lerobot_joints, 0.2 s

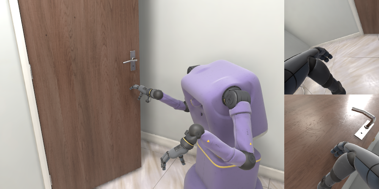R joints 16 17 3 130 -51 -66 45, 552 -457 758, 46 -66 -59, 46 -39 80, 83, tips 17 -11 104, 26 91 107, 7 91 107. L joints 32 43 7 121 42 -92 16, 562 393 715, 0 0 -100, -100 0 0, 83, tips 17 11 104, 26 -92 107, 7 -92 107. Torso joints 100. Camera 948 1339 1481, -23 -90 -37, -97 25 -1
{"right_j1.pos": 15.9, "right_j2.pos": 17.5, "right_j3.pos": 3.2, "right_j4.pos": 130.0, "right_j5.pos": -51.3, "right_j6.pos": -65.7, "right_j7.pos": 45.3, "right_grip.pos": 100, "right_thumb_x.pos": 16.7, "right_thumb_y.pos": -10.9, "right_thumb_z.pos": 104.2, "right_index_x.pos": 26.3, "right_index_y.pos": 91.3, "right_index_z.pos": 106.7, "right_middle_x.pos": 7.2, "right_middle_y.pos": 91.3, "right_middle_z.pos": 106.7, "left_j1.pos": 32.2, "left_j2.pos": 43.3, "left_j3.pos": 6.6, "left_j4.pos": 120.8, "left_j5.pos": 41.6, "left_j6.pos": -91.5, "left_j7.pos": 16.2, "left_grip.pos": 100, "left_thumb_x.pos": 16.7, "left_thumb_y.pos": 10.8, "left_thumb_z.pos": 104.2, "left_index_x.pos": 26.3, "left_index_y.pos": -91.8, "left_index_z.pos": 106.6, "left_middle_x.pos": 7.2, "left_middle_y.pos": -91.8, "left_middle_z.pos": 106.6, "t1.pos": 100.1}

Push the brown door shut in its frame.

{"right_j1.pos": 17.5, "right_j2.pos": 20.1, "right_j3.pos": 6.7, "right_j4.pos": 124.4, "right_j5.pos": -50.5, "right_j6.pos": -62.0, "right_j7.pos": 49.2, "right_grip.pos": 100, "right_thumb_x.pos": 16.7, "right_thumb_y.pos": -10.8, "right_thumb_z.pos": 104.2, "right_index_x.pos": 26.3, "right_index_y.pos": 91.7, "right_index_z.pos": 106.6, "right_middle_x.pos": 7.2, "right_middle_y.pos": 91.7, "right_middle_z.pos": 106.6, "left_j1.pos": 32.2, "left_j2.pos": 43.3, "left_j3.pos": 6.7, "left_j4.pos": 120.9, "left_j5.pos": 41.6, "left_j6.pos": -91.6, "left_j7.pos": 16.2, "left_grip.pos": 100, "left_thumb_x.pos": 16.7, "left_thumb_y.pos": 10.8, "left_thumb_z.pos": 104.2, "left_index_x.pos": 26.3, "left_index_y.pos": -91.7, "left_index_z.pos": 106.6, "left_middle_x.pos": 7.2, "left_middle_y.pos": -91.7, "left_middle_z.pos": 106.6, "t1.pos": 99.4}
